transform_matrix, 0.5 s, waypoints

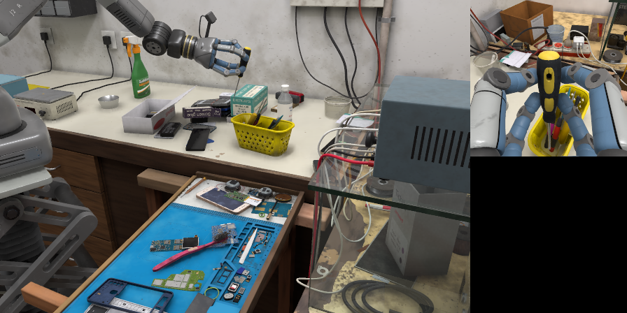R 603 -181 929, 72 -64 -28, -60 -36 -72, 25, tips 0 -20 123, 21 0 123, 0 19 122, -18 0 122. Camera -57 -1016 1168, 54 72 -43, 79 -61 -3
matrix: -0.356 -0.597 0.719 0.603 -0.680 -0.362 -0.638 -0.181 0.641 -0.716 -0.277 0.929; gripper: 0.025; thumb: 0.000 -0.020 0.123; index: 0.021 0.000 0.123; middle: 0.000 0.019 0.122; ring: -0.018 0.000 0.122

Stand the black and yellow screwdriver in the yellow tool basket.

matrix: -0.356 -0.597 0.719 0.627 -0.681 -0.361 -0.637 -0.204 0.640 -0.716 -0.278 0.856; gripper: 0.011; thumb: 0.000 -0.002 0.113; index: -0.005 0.000 0.109; middle: 0.002 -0.003 0.110; ring: 0.003 0.000 0.110
